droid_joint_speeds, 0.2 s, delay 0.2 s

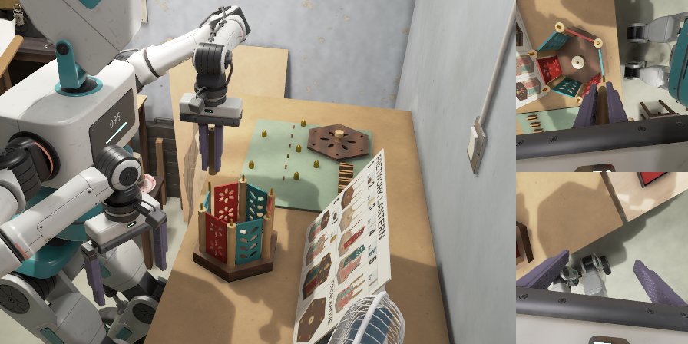R joints 99 74 -74 129 -72 107 -91, 319 -299 148, 0 0 -100, -50 -87 0, 128. L joints 119 19 -88 100 119 -96 1, 365 29 216, 0 0 -100, -99 -13 0, 17. Torso joints 266. Base. Camera 735 -1008 948, -20 80 -56, 96 27 4

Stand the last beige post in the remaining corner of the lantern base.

[0.00, 0.01, 0.00, 0.00, 0.00, 0.00, -0.01, 0.00, -0.02, -0.03, 0.00, -0.01, -0.01, 0.00, -0.03, 1.00, 0.000, 0.000, 0.000, 0.00]
